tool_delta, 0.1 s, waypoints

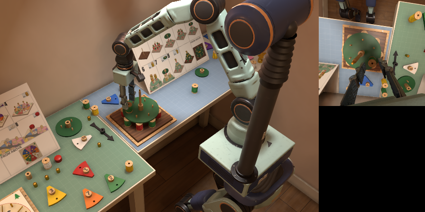R -130 1000 1048, 1 100 -1, -43 -1 -90, 46. Base. Camera 1125, 0 70 71, 100 0 0

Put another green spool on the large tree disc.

R502454482501500499501 B500500500
